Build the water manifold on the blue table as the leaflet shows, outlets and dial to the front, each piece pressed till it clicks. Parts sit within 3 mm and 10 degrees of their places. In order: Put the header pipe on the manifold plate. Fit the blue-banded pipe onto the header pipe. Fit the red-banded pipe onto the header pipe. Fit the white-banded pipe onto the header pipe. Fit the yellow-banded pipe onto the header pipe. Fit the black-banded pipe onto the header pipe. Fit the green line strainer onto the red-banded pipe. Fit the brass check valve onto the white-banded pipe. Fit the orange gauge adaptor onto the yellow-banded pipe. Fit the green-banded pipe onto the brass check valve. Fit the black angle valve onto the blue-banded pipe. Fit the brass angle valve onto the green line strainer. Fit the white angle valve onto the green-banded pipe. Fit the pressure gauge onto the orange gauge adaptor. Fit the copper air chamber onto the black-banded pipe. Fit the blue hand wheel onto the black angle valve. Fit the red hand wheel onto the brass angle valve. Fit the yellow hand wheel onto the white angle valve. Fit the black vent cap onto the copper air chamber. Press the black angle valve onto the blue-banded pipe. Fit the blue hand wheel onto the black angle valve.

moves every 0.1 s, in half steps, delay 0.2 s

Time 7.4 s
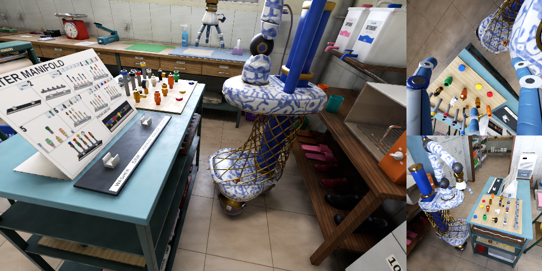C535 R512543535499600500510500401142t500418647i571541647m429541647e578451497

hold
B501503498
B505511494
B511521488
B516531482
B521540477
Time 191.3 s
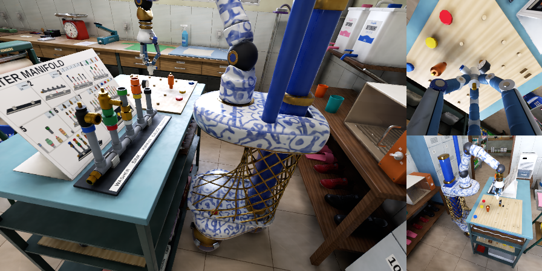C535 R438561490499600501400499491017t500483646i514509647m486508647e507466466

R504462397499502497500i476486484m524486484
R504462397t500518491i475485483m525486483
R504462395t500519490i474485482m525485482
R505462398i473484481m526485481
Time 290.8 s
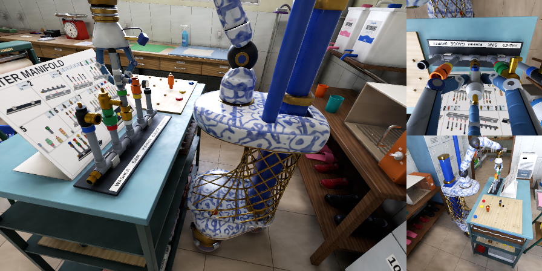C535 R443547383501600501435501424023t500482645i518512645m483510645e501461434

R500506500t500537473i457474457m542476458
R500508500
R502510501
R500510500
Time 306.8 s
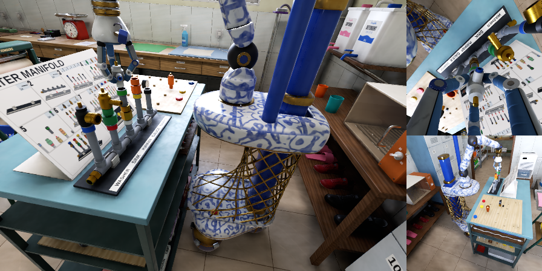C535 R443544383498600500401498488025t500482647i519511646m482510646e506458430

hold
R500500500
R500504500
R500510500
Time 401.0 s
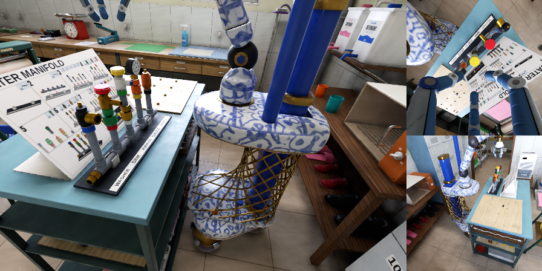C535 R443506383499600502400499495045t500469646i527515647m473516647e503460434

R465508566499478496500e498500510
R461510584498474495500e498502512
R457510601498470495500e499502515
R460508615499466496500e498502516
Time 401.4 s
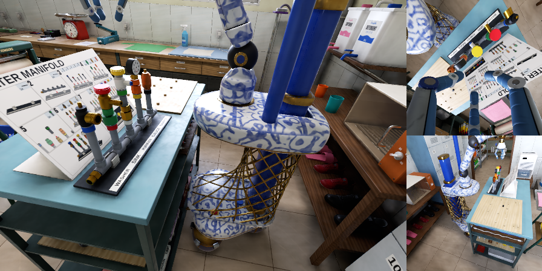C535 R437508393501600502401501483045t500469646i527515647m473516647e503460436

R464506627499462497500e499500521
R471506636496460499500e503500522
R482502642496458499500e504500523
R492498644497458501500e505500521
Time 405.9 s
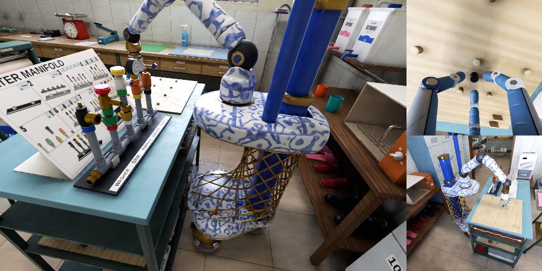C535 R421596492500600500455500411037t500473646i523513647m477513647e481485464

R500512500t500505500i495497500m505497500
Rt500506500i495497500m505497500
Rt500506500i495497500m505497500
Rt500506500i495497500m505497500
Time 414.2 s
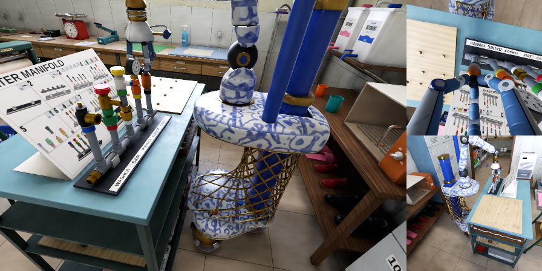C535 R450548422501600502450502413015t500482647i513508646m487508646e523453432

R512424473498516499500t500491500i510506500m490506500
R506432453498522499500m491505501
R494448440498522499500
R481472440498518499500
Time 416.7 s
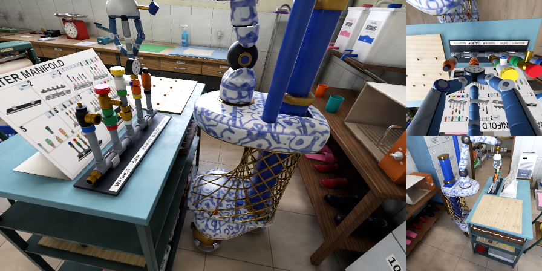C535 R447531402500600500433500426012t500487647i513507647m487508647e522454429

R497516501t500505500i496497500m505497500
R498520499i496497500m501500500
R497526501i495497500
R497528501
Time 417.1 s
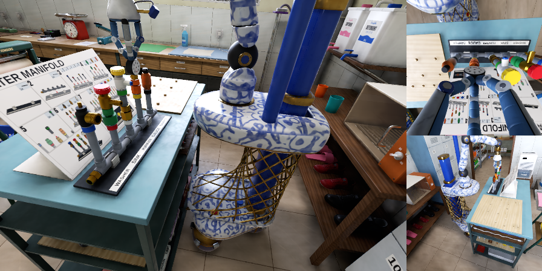C535 R446533402500600500433500426003t500492647i509506647m491505648e521454429

Rt500502499i496497499m502499499
R498528499t500513493i485490490m517490489
Rt500524484i472483477m530483476
R498524499t500531477i464479465m538478463
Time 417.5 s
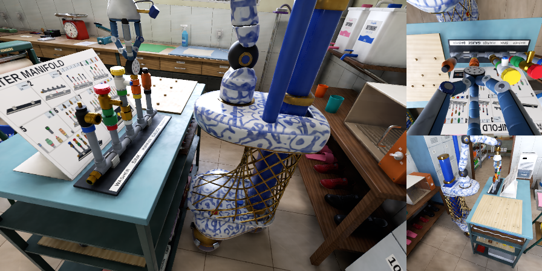C535 R446533403500600500433499426002t500493647i508506647m490505648e521454429

R499500497i468480468
R505476493t500527479m535478465
R520462475503504497500
R540466455506510496500m534479466
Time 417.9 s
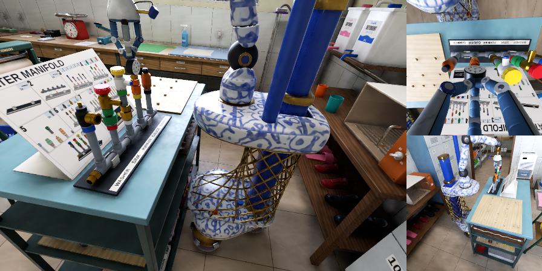C535 R446533403500600500433500426000t500497645i504505644m494505646e521454429

R553496436509516493500
R560526428510520489500
R561548426511522487500
R556560429511524487500
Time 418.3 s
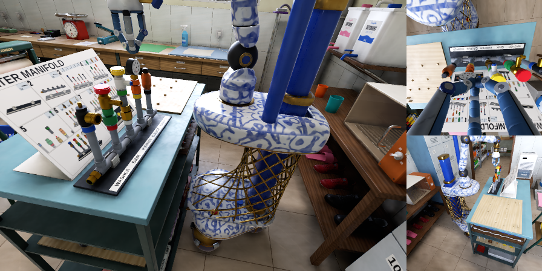C535 R454528394503600504428505431000t500497645i504505644m494505646e523453428

R553568432511524487500i469480469m534480466
R548570432511526487500t500521484i474483477m529483474
R546572434513526488500t500515489i481488484m522487482
R543572435513526488500t500509493i488492491m515491489
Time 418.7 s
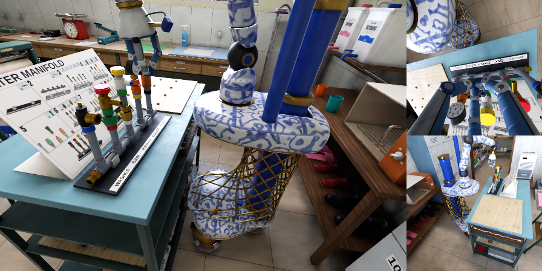C535 R466540379514598511418518445000t500497645i504505644m494505646e516456422

R544574433511526487500t500503497i496497497m507496495
R543574435511526487500t500499500i501501501m501499499
R543574435511526487500i500501500
R541574434511526487500t500495501i504503502m499501501
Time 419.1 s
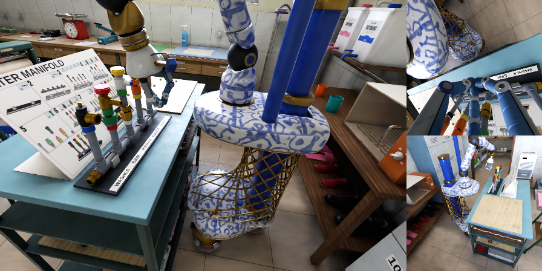C535 R476556364526595518412531464000t500494645i505505645m493504646e504462412

R541574434510526489500t500499501i501501502m502500501
R541574434510526489500t500499501
R540574436510526489500i498498501m503498500
R540574436510524489500t500502500i496497499
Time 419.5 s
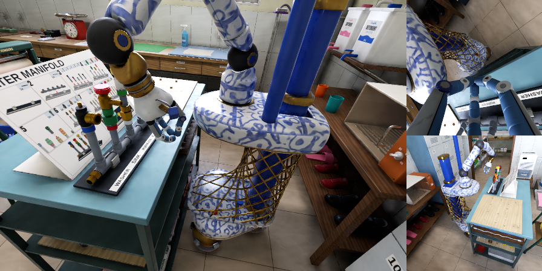C535 R486573349539590521410542486003t500491646i508507647m492505647e494474398

R540574436509522488500t500503500i496497499
R538570437508522490500t500502500i498499499
R533564444507518492500t500510494i484491490m517491489
R530554453505514493500t500506496i490494494m511494493
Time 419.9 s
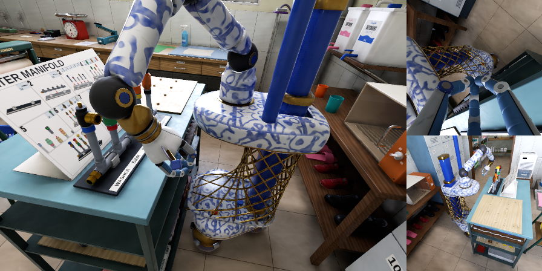C535 R496589335550584521414551506001t500492647i507505648m493504648e489490384

R521540465t500501498i495497497m506497496
R513528475t500501499m506497497
R507514486m506497497
hold
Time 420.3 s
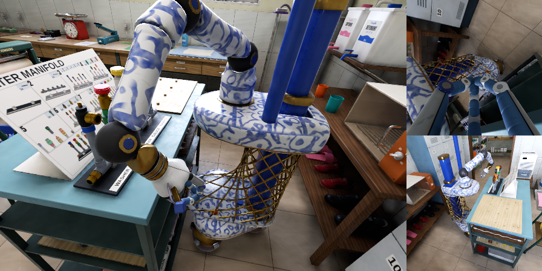C535 R502601325557580519418554517000t500492646i506504647m494503647e488503375

R500500500i496498497m506498497
hold
hold
hold
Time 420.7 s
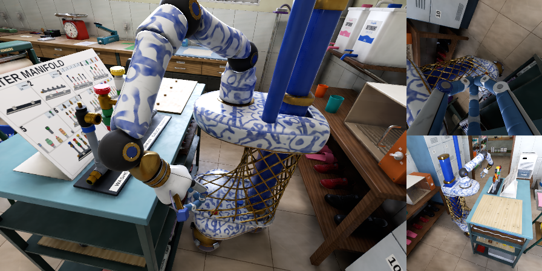C535 R503603323557580519418554516000t500491646i507504647m494503647e488504374

R482478502501506503500t500500499i498499499m503499498
R462456505502512507500t500490501i508505501m492505500
R443438509504522512500t500478501i519512501m480512500
R435428510506530517500t500477500i522513500m477514500
R430422511505534521500t500485500i516509500m483510500
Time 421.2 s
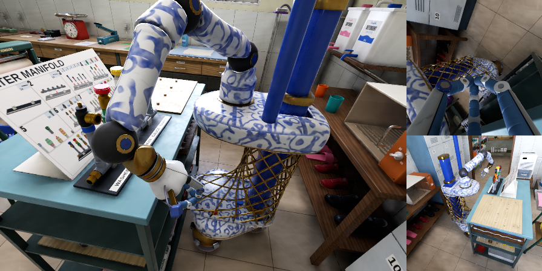C535 R499598323555582517417552520003t500489646i508505647m493504647e488501376

R428422512505536521500
R428424512507536522500
R426424511508538524500m499500500
R426424511506540524500t500501500i499499500m501499500
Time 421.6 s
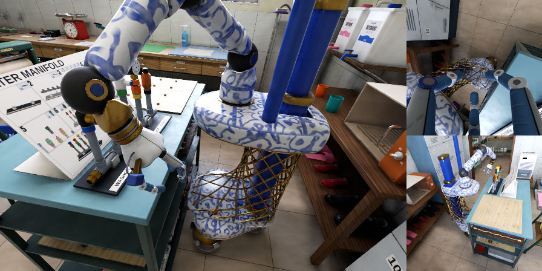C535 R484582325546588507418539543050t500467647i529517647m471517647e490488384

R426426511506540524500
R425426513506538524500
R426428511506538524500
R424428510508538524500
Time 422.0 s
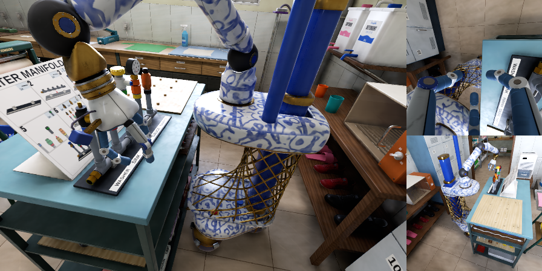C535 R467566328531595500430523567050t500467647i529517647m471517647e495480389

R423430512507538522500
R423434519507536522500
R425442530505532521500
R439458539505526517500
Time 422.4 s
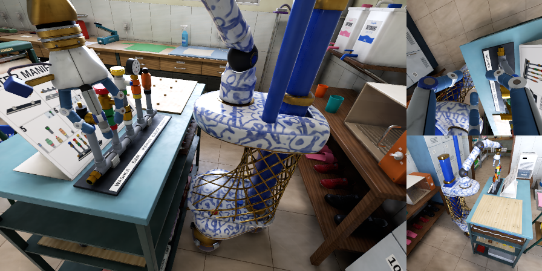C535 R450550330514599498450509586049t500467647i528516647m472516647e497477390

R455472547504520512500
R473486544502510507500
R484496537
R492500521
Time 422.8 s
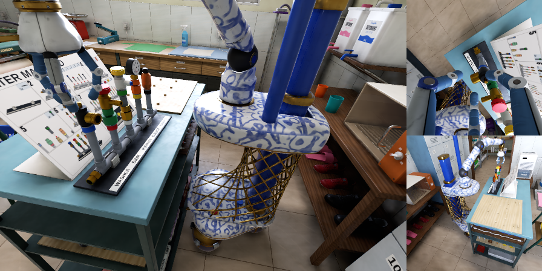C535 R436540339502600500468501595049t500467647i528516647m472516647e496476393

hold
R502500501
hold
hold
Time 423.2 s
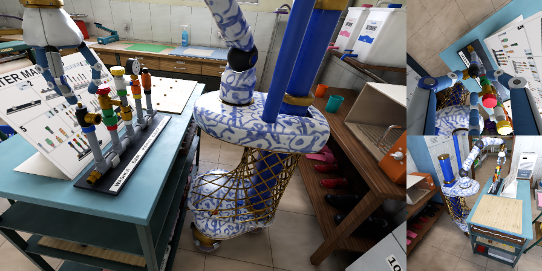C535 R434540344500600500469500595049t500467647i528516647m472516647e497474395

R500500500
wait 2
R500516500
R500532500
R500540500
R500540500
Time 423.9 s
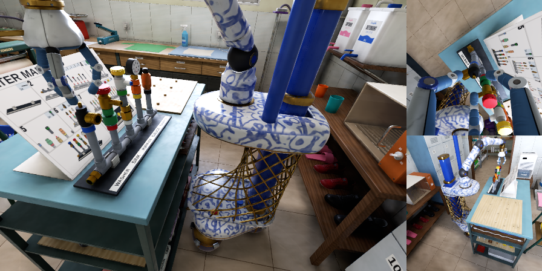C535 R434541344500600500469500595049t500467647i528516647m472516647e497474395

R500536500
R500530500
R500516500
hold
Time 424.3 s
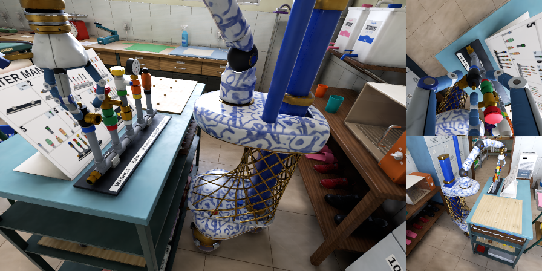C535 R434550344501600500469500595049t500467647i528516647m472516647e496475395

hold
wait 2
Rt500503500i497498500m503498500
Rt500506500i495497500m505497500
Ri495497500m505497500
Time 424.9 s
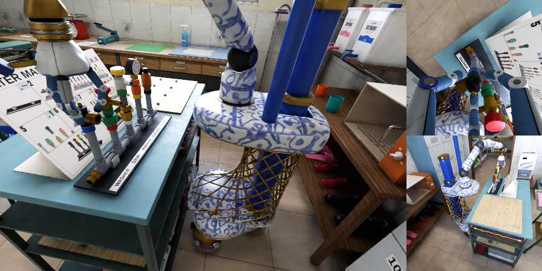C535 R434552344500600500469500595049t500467647i528516647m472516647e496475394

Rt500506500i495497500m505497500
Rt500506500i495497500m505497500
Rt500506500i495497500m505497500
Rt500506500i494497500m505497500
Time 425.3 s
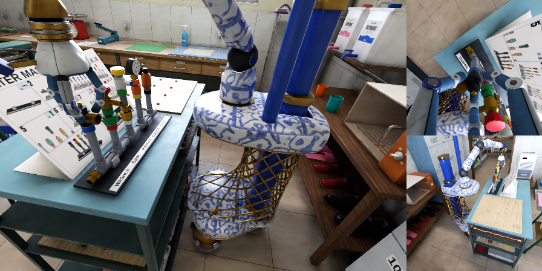C535 R434552344500600500469500595037t500474647i523513647m477513647e496475394

Rt500501500i494497500m505497500
Rt500505498i494496497m506497497
Rt500513494i484491491m516491491
Rt500521489i476486484m524486484
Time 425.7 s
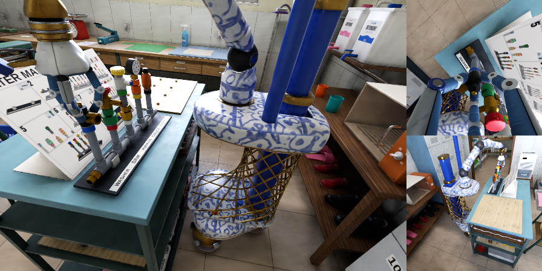C535 R434552343500600500469500595027t500478648i518511648m481511648e496475394

Rt500523488i474485482m527485482
Rm526485483
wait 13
R500496500502500501500
R501494498
R501496498502500501500
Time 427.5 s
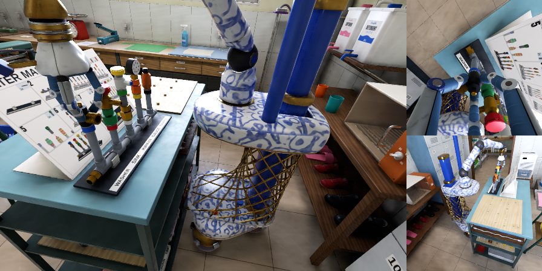C535 R434552343500600500469500595024t500480646i517510646m482510646e496475394

hold
hold
R499494497503500499500
hold
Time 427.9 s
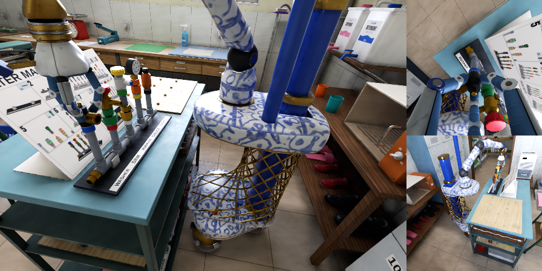C535 R434552343500600501469499595024t500480646i517510646m482510646e496475394

hold
Ri475484483m525483483
hold
hold
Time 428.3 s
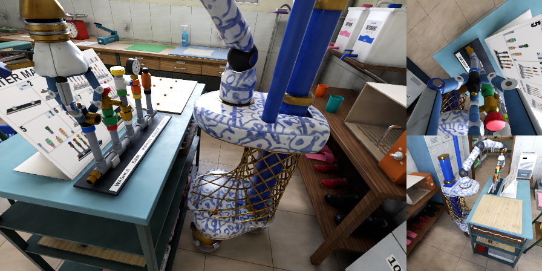C535 R434552343501600503469498595024t500480646i517510646m482510646e495476393

R499496496502500501500
hold
R499496496
R499496496500500500500
hold
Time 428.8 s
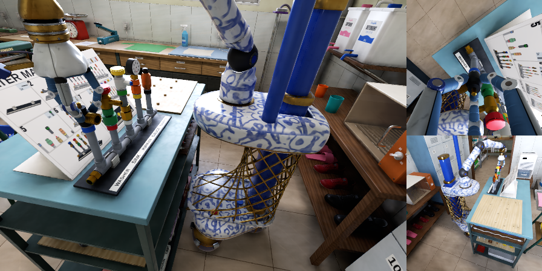C535 R434552343501600504469497595024t500480646i517510646m482510646e495477392

hold
R499494497
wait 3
R499492496
hold
hold
R499492497
hold
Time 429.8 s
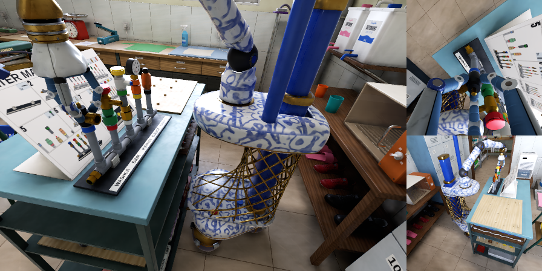C535 R434552343501600504469496595024t500480646i517510647m482510647e495477392

hold
R499490497
R499488497
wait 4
R499486497
hold
hold
hold
R501486498
hold
R499486497
hold
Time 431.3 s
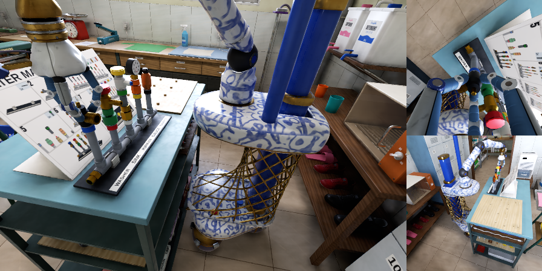C535 R434551343501600504469496595024t500480646i517510647m482510647e495477392

hold
hold
R501498503496500501500
R502500505
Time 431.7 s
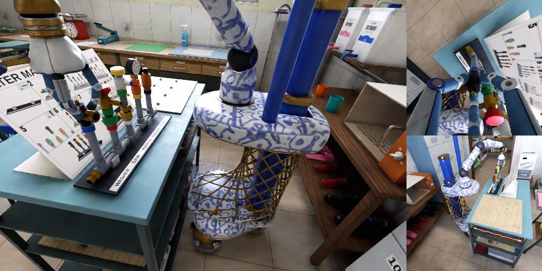C535 R434550342501600504469496595024t500480646i517510646m482510646e495477392

R502502507496502501500
R500504506496502501500
R501508504496500501500
R501510503
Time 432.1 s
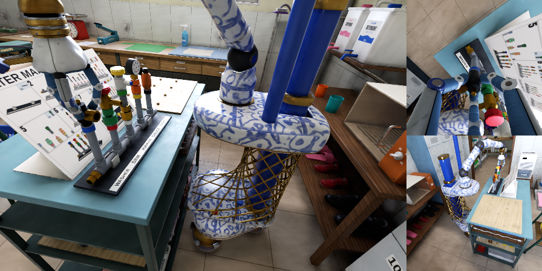C535 R434550343500600502469498595024t500480646i517510646m482510646e496476393

R502512501
R502514501
R502516501
R502516501
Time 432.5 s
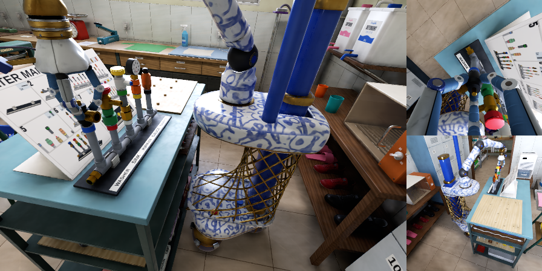C535 R434551344500600499469501595024t500480646i517510646m482510646e496475394

Rt499520490i475483483
hold
hold
R503518499
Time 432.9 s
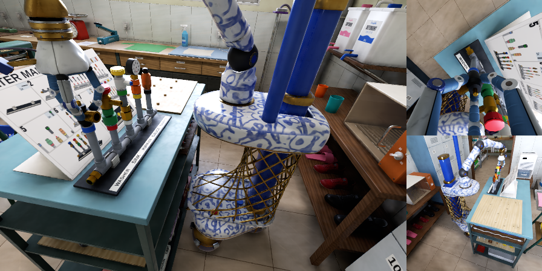C535 R434552344500600499469501595024t500480646i517510647m482510646e496475395

R503520499
R504520499t500521490i474485483m526485484
hold
hold
R504522499
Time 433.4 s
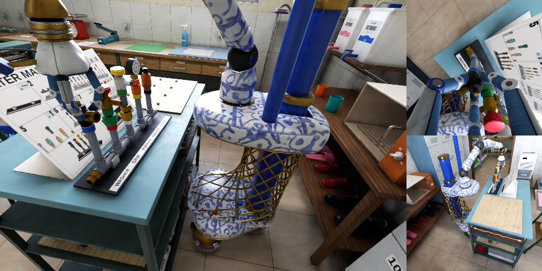C535 R434552344500600499469501595024t500481645i518511647m483511646e496475395

R504524499
hold
hold
hold
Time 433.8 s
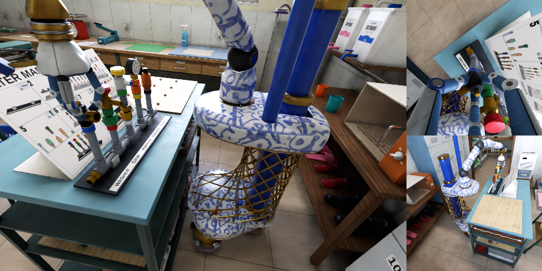C535 R434552344500600499469501595024t500482645i518511647m483512646e496475395

R506516496
R507508494
R506502496
R508498496
R505498498
R505498498
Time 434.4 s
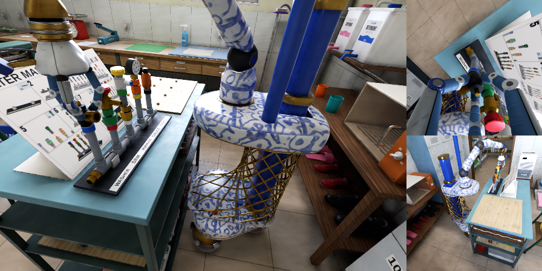C535 R434552344500600499469501595024t500482645i518512647m483512646e496475394

hold
hold
hold
R502500501t500511495i486491493m514491493
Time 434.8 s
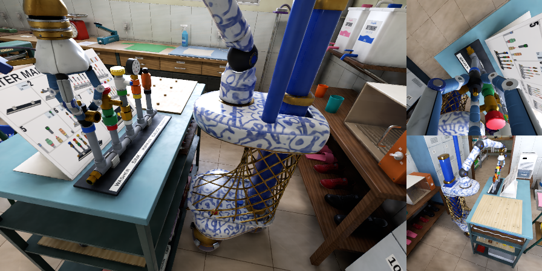C535 R434551343500600500469500595024t500481646i518511647m483512646e496475394

R499500502t500501500i499500500m501500500
R499502502t500499500i501500500m499500500
R501500503t500499500i501501500m499501500
R501496503t500498499i501501499m499501499
R500490500t500498499i502501499m498501499
R500486500t500494500i505502500m496502500
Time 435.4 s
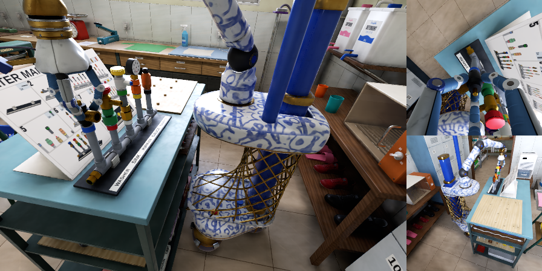C535 R434551343500600500469500595029t500479646i519512647m481513647e496475394

R500488500
R500492500i503501500m497500501
Ri501500500
hold
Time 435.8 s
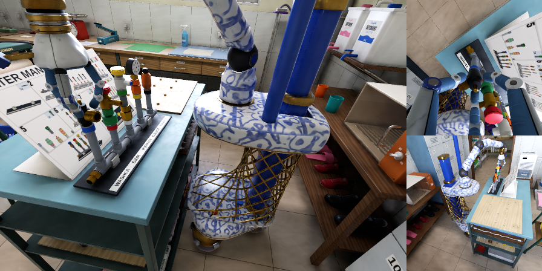C535 R434549344500600500469500595037t500474646i523514647m478514646e496474395

hold
hold
hold
R500502500
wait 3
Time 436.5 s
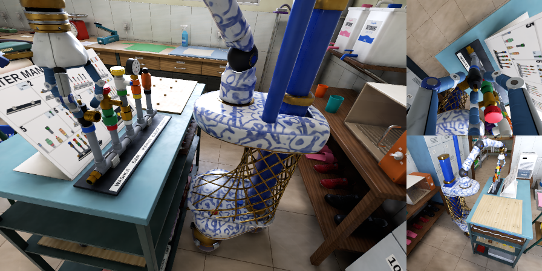C535 R434549344500600500469500595039t500473646i524514647m476514647e496474395

Rt500504501i495497500m505497500
hold
Rt500505500i495497500m505497500
Rt500506500i495497500m505497500
Rt500506500i495497500m505497500
Rt500506500i495497500m506497500
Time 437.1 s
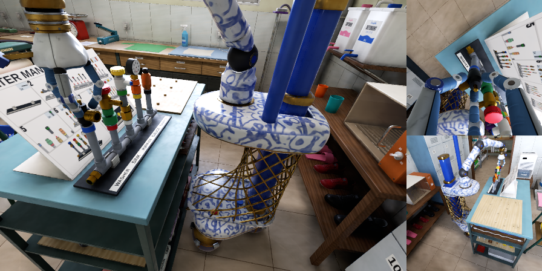C535 R434549344500600500469500595030t500477647i520512647m480511647e496474395

Ri499499499m501500499
Rt500506497i491495496m509495495
hold
Rt500507497i491495496m510494496
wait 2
